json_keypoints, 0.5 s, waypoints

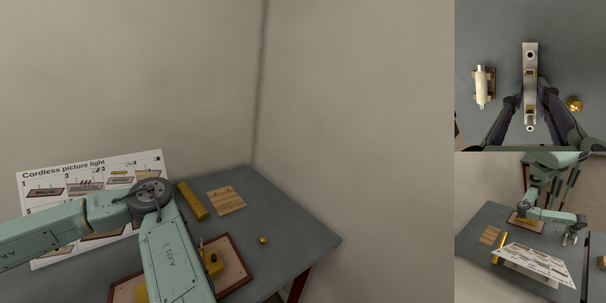R 301 498 19, 0 0 -100, 51 -86 0, 25. Base. Camera 248 7 519, 91 7 -41, 8 -100 0
{"arm": {"points": [301.5, 497.9, 138.6, 289.9, 517.3, 18.6, 312.9, 478.3, 18.6]}, "base": [0.0, 0.0, 0.000]}

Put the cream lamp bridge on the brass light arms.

{"arm": {"points": [301.5, 497.9, 138.6, 292.8, 512.3, 18.7, 309.9, 483.3, 18.6]}}
